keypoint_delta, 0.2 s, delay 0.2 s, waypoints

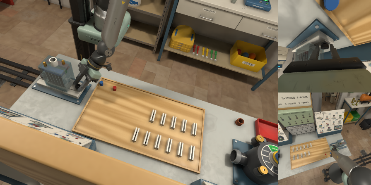R -198 702 517, -55 73 -40, 59 0 -81, 36. Base. Camera 757, 10 81 58, 99 -13 0

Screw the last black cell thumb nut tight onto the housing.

R498500502503500493506500495 B500500500
